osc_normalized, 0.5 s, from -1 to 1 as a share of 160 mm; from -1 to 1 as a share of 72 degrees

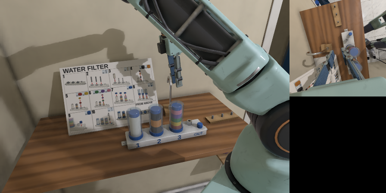R 424 -211 1076, -7 -15 -99, -89 45 0, 30. Base. Camera 0 336 1367, 67 -58 -47, -68 -74 -5

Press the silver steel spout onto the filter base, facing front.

[0.417, 0.017, 0.084, -0.177, 0.074, 0.132, 0.57, 0.000, 0.000, 0.000]
